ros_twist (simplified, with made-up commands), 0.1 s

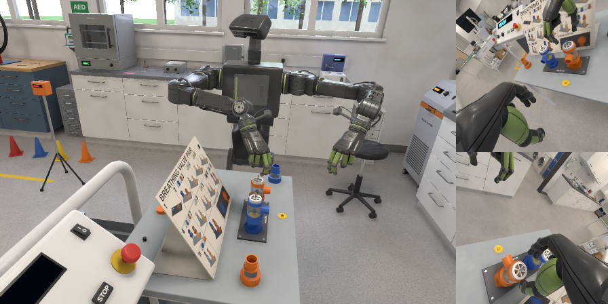R 544 83 185, 0 0 -100, 78 62 0, 52, tips 15 13 124, 24 80 125, 7 81 125, -10 41 66, -22 40 59. L 520 360 206, -1 0 -100, -78 62 1, 52, tips 15 -13 124, 24 -80 126, 6 -80 125, -10 -40 66, -22 -40 59. Base. Camera 1497 114 692, -89 -14 -43, -16 99 3

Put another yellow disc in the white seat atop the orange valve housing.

right_twist: {linear: {x: 0.000, y: 0.003, z: 0.020}, angular: {x: 0.00, y: 0.00, z: 0.00}}
right_gripper: {position: 0.053}
right_thumb: {thumb_x: 0.000, thumb_y: 0.000, thumb_z: 0.000}
right_index: {index_x: 0.000, index_y: 0.000, index_z: 0.000}
right_middle: {middle_x: 0.000, middle_y: 0.000, middle_z: 0.000}
right_ring: {ring_x: 0.000, ring_y: 0.000, ring_z: 0.000}
right_little: {little_x: 0.009, little_y: -0.011, little_z: 0.010}
left_twist: {linear: {x: 0.000, y: 0.000, z: 0.000}, angular: {x: 0.00, y: 0.00, z: 0.00}}
left_gripper: {position: 0.052}
left_thumb: {thumb_x: 0.000, thumb_y: 0.000, thumb_z: 0.000}
left_index: {index_x: 0.000, index_y: 0.000, index_z: 0.000}
left_middle: {middle_x: 0.000, middle_y: 0.000, middle_z: 0.000}
left_ring: {ring_x: 0.000, ring_y: 0.000, ring_z: 0.000}
left_little: {little_x: 0.000, little_y: 0.000, little_z: 0.000}
cmd_vel: {linear: {x: 0.000, y: 0.000}, angular: {z: 0.00}}
